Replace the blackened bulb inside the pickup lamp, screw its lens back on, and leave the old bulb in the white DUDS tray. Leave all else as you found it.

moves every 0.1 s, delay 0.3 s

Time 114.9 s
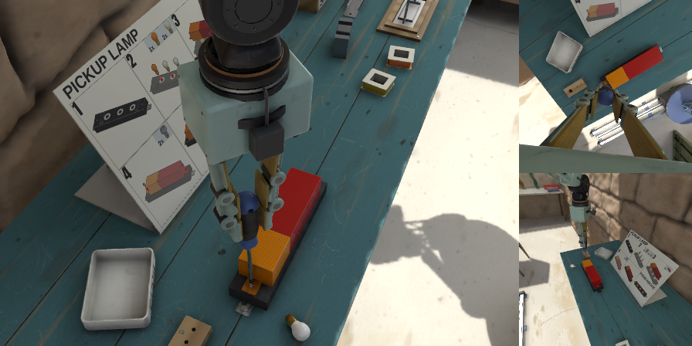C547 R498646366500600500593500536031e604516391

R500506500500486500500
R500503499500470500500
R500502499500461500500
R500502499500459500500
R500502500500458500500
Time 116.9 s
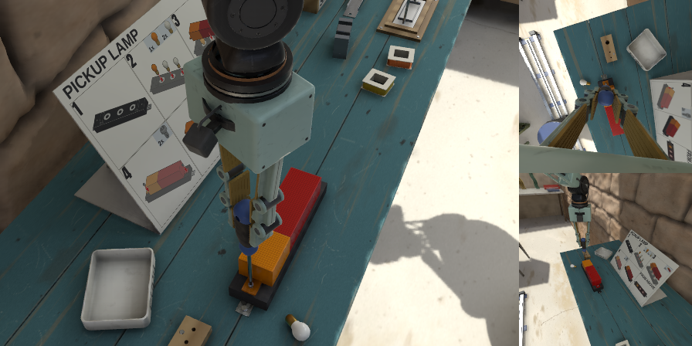C547 R498647366500600500429500570031e604516391

R500502501500458500500
R500502501500458500500
R500502501500459500500
R500502501500459500500
R500502500501458500500
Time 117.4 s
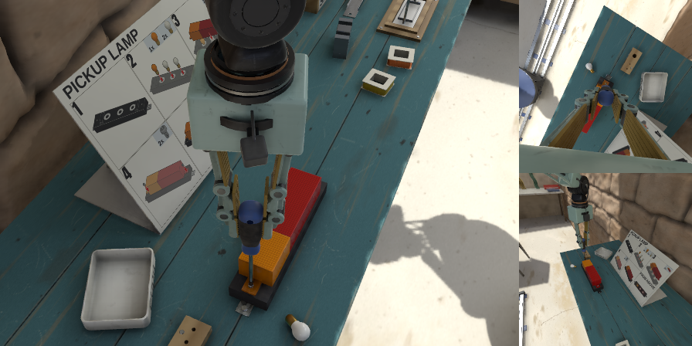C547 R499647366500600500400500500031e604516391

R500502500501458500500
R500502501500458500500
R500502501500458500500
R499502501500459500500
R500502500500459500500
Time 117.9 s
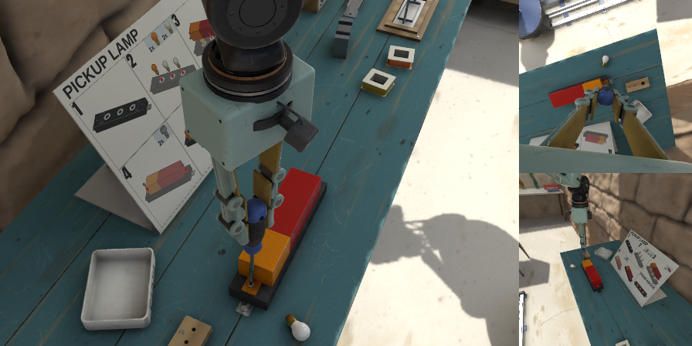C547 R499647366500600500428500431031e604516391

R499502500500469500500
R500502500500485501500
hold
hold
R499500500500500500500
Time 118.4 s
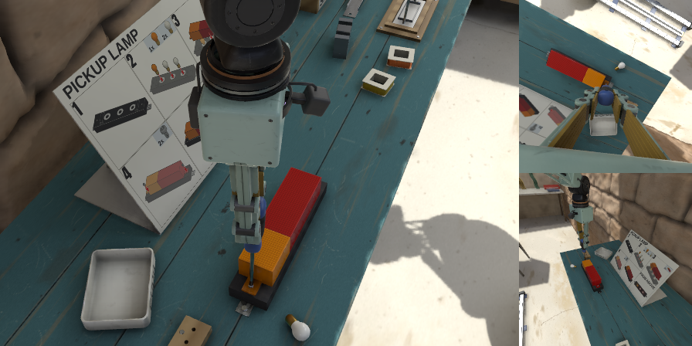C547 R498647367501600500491500400031e604517391

R500491500
R501480501
R503469505500504500500
R505467511500510500500
R509467521500517499500
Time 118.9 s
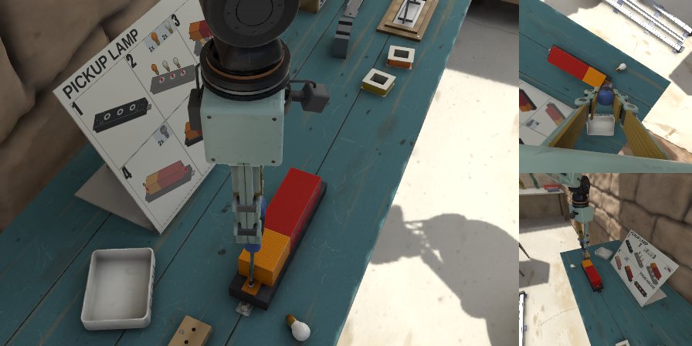C547 R498646367500600500494500400031e604516391

R514469530500523499500
R518477538500527499500
R521484543500529499500
R522491547500530498500
R523496549500530498500
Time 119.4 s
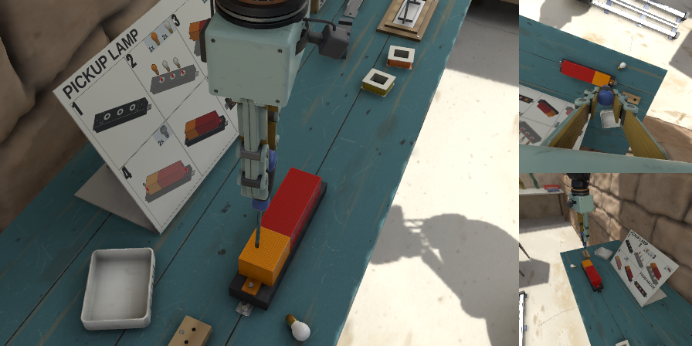C547 R502630375499600500471500404031e611502397

R523499549501529498500
R523501549501529498500
R521509545501529499500
R519519540501528499500
R515525533501525499500
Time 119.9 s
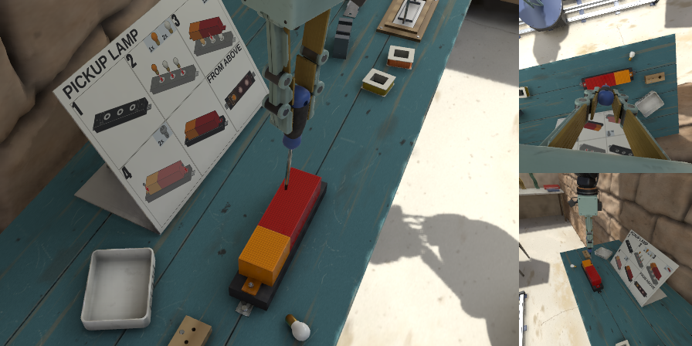C547 R514626400499600499425498434031e619486411

R512525525501520499500
R506523514501511499500
R502518505501506499500
R500509500502517499500
R500503499501532500500
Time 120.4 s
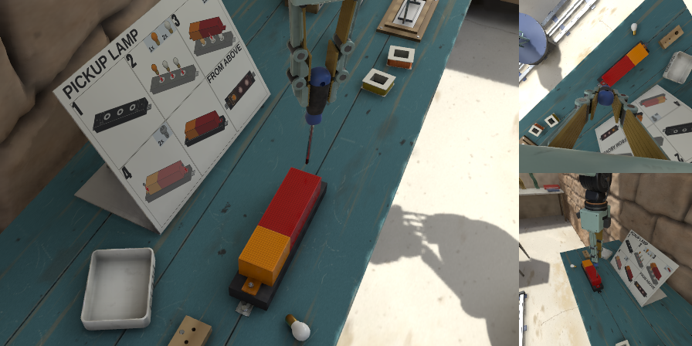C547 R524635419499600499403499477031e621483422

R500499499500540501500
R500500499500541501500
R500500499500541500500
R500500499500541499500
R499500500500541499500
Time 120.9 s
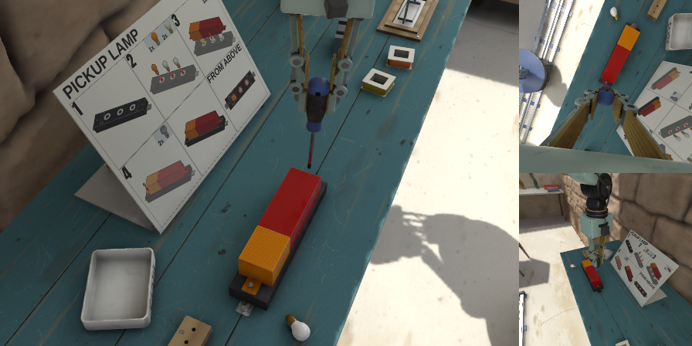C547 R524640420500600500402500520031e619485422

R499500500500541500500
R499500500500541500500
R500499500500541501500
R500499500500541500500
R500499500500541500500
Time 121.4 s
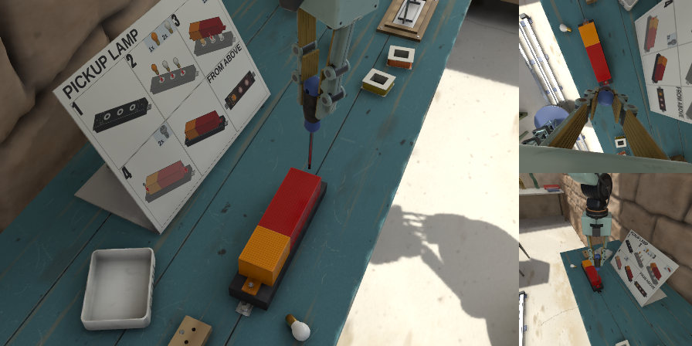C547 R524640420500600500444500583031e619486422

R499500500500541500500
R499500500500541500500
R500500500500541500500
R500500500500541500500
R500500501500541500500
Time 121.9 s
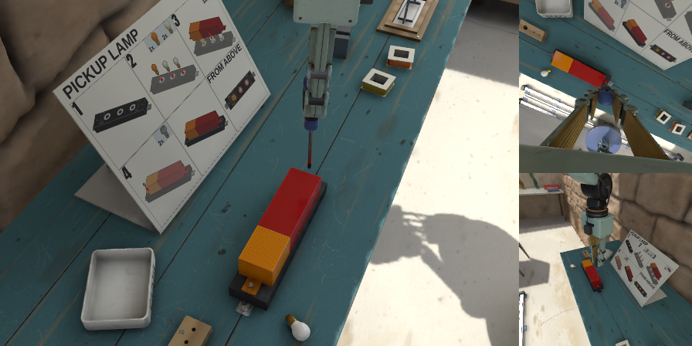C547 R524640420500600500518500598031e619486422

R500499501500541500500
R500500501500541500500
R500500500500541500500
R500500500500541501500
R500499500500541501500
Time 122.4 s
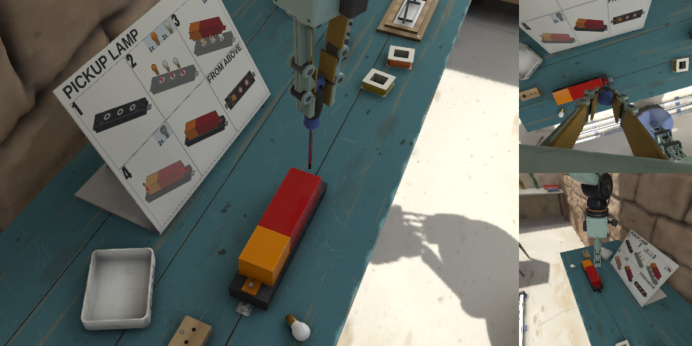C547 R524640420500600500582500557031e619486422

R500499500500540500500
R500500501500541500500
R500500501500539500500
R501500500500523500500
R500500500500508500500
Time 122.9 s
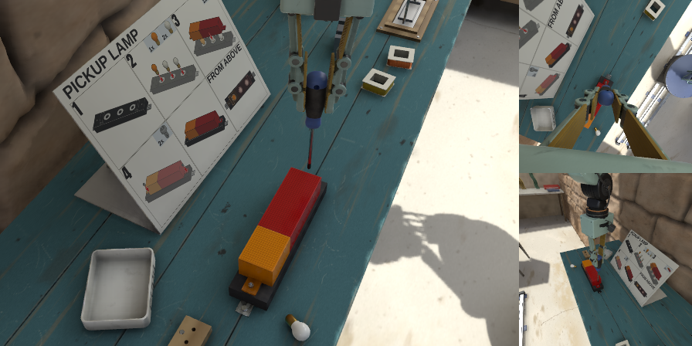C547 R524640421500600500599500484031e619486422

R500500500
hold
R500501500
R500508500
R500515500
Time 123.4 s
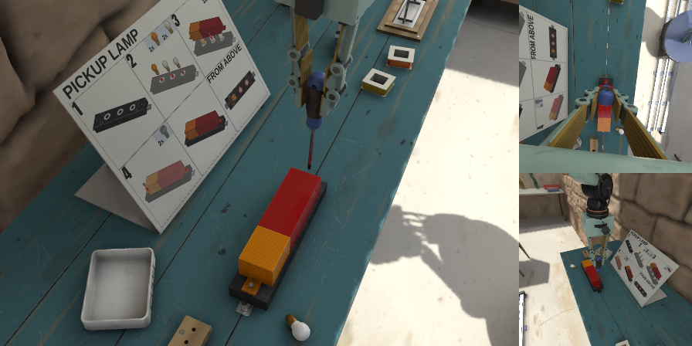C547 R524640421500600500586500449031e619486422

R500516500
R500513500
R501509500
R500508500500498500500
R500504500500483500500
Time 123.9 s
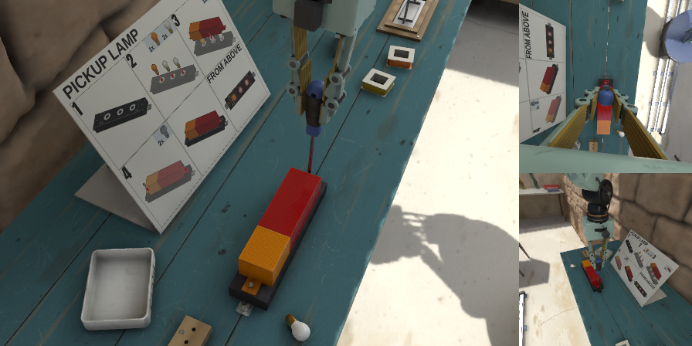C547 R524645421500600500586500449031e617488422

R500502500500467500500
R500502500500460500500
R500502499500459500500
R500502499500458500500
R500502499500458500500
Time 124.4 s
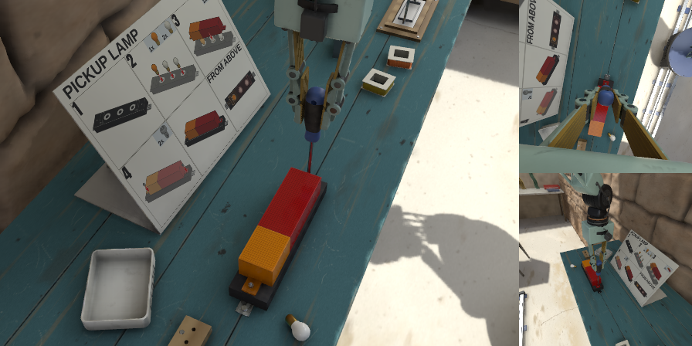C547 R524648421500600500596500472031e616490422

R500502499500459500500
R500502499500459500500
R500502499500458500500
R500502500500458500500
R500502500500458500500
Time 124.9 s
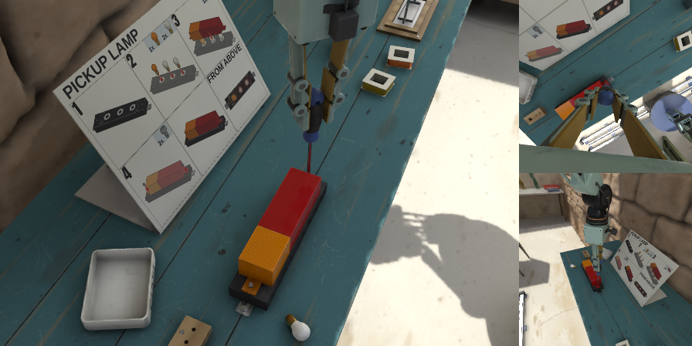C547 R524648420500600500588500547031e616490422

R500502500500458500500
R500502499500458500500
R500502499500459500500
R501502499500459500500
R501502499500458500500
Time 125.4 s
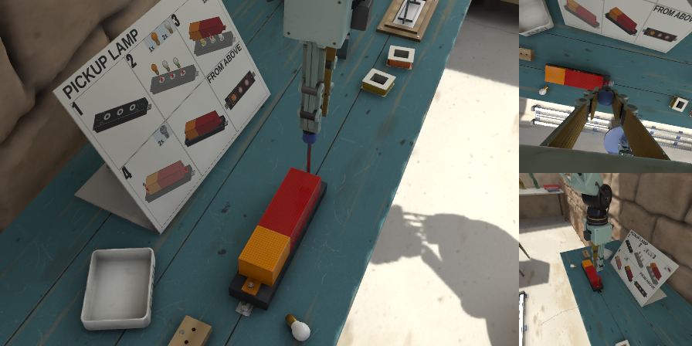C547 R524648420500600500529500596031e616490422

R501502500500458500500
R501502500500458500500
R500502500500459500500
R500502500500459500500
R501502500500458500500
